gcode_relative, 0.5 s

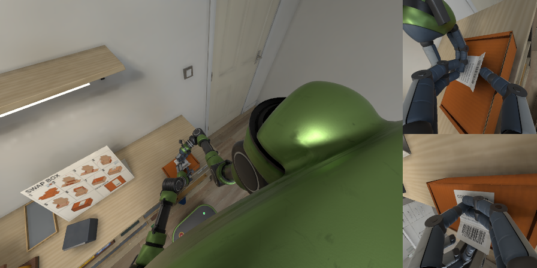R 486 -179 882, 2 53 -85, -1 -85 -53, 0, tips 0 -8 145, 12 -4 143, -12 -4 143. L 413 -173 915, 68 -51 -53, -70 -24 -67, 35, tips 0 26 145, 12 -26 146, -12 -26 147. Base. Camera 85 -47 1778, 44 -36 -82, -64 -77 0

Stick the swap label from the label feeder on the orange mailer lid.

T2 G91 G1 X-1.5 Y3.2 Z-9.0 A-8.5 B11.5 C-2.0 S34.7
